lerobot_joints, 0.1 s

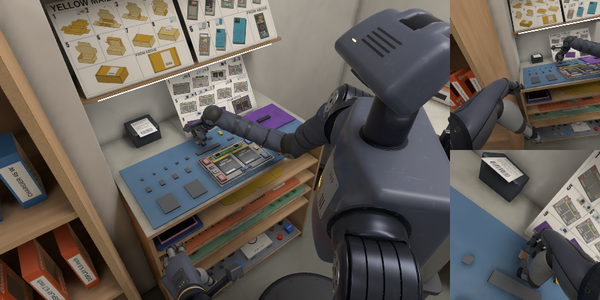R joints 21 27 1 88 3 -81 38, 579 -449 11, 0 0 -100, 74 -67 0, 6, tips 18 32 106, 18 61 108, 7 44 67, -10 40 59, -21 40 54. L joints -4 33 5 134 71 -71 5, 391 145 145, -4 -56 -83, -84 46 -27, 96, tips 15 12 123, 21 -106 124, 4 -106 125, -13 -107 122, -28 -104 102. Torso joints 687. Camera 219 468 817, 20 -73 -66, -97 -23 -4
{"right_j1.pos": 20.8, "right_j2.pos": 26.7, "right_j3.pos": 0.7, "right_j4.pos": 88.2, "right_j5.pos": 2.8, "right_j6.pos": -80.6, "right_j7.pos": 38.2, "right_grip.pos": 6, "right_thumb_x.pos": 18.0, "right_thumb_y.pos": 31.5, "right_thumb_z.pos": 106.3, "right_index_x.pos": 18.1, "right_index_y.pos": 61.2, "right_index_z.pos": 108.0, "right_middle_x.pos": 6.6, "right_middle_y.pos": 43.9, "right_middle_z.pos": 67.1, "right_ring_x.pos": -9.6, "right_ring_y.pos": 40.3, "right_ring_z.pos": 59.4, "right_little_x.pos": -21.1, "right_little_y.pos": 40.0, "right_little_z.pos": 53.5, "left_j1.pos": -4.3, "left_j2.pos": 32.6, "left_j3.pos": 4.6, "left_j4.pos": 134.0, "left_j5.pos": 71.1, "left_j6.pos": -71.3, "left_j7.pos": 5.3, "left_grip.pos": 100, "left_thumb_x.pos": 15.0, "left_thumb_y.pos": 12.0, "left_thumb_z.pos": 123.1, "left_index_x.pos": 21.1, "left_index_y.pos": -105.7, "left_index_z.pos": 124.2, "left_middle_x.pos": 4.0, "left_middle_y.pos": -106.2, "left_middle_z.pos": 125.3, "left_ring_x.pos": -12.6, "left_ring_y.pos": -106.9, "left_ring_z.pos": 121.5, "left_little_x.pos": -28.2, "left_little_y.pos": -104.4, "left_little_z.pos": 102.2, "t1.pos": 686.9}

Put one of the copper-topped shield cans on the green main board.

{"right_j1.pos": 21.1, "right_j2.pos": 26.8, "right_j3.pos": 0.8, "right_j4.pos": 88.7, "right_j5.pos": 2.9, "right_j6.pos": -81.4, "right_j7.pos": 38.1, "right_grip.pos": 0, "right_thumb_x.pos": 18.2, "right_thumb_y.pos": 34.0, "right_thumb_z.pos": 104.4, "right_index_x.pos": 18.9, "right_index_y.pos": 56.8, "right_index_z.pos": 105.6, "right_middle_x.pos": 6.6, "right_middle_y.pos": 43.9, "right_middle_z.pos": 64.6, "right_ring_x.pos": -9.6, "right_ring_y.pos": 40.9, "right_ring_z.pos": 57.6, "right_little_x.pos": -20.9, "right_little_y.pos": 40.5, "right_little_z.pos": 52.5, "left_j1.pos": -4.3, "left_j2.pos": 32.6, "left_j3.pos": 4.6, "left_j4.pos": 134.0, "left_j5.pos": 71.1, "left_j6.pos": -71.3, "left_j7.pos": 5.4, "left_grip.pos": 100, "left_thumb_x.pos": 15.0, "left_thumb_y.pos": 12.0, "left_thumb_z.pos": 123.1, "left_index_x.pos": 21.1, "left_index_y.pos": -105.6, "left_index_z.pos": 124.2, "left_middle_x.pos": 4.0, "left_middle_y.pos": -106.2, "left_middle_z.pos": 125.3, "left_ring_x.pos": -12.6, "left_ring_y.pos": -106.9, "left_ring_z.pos": 121.5, "left_little_x.pos": -28.2, "left_little_y.pos": -104.4, "left_little_z.pos": 102.2, "t1.pos": 686.9}
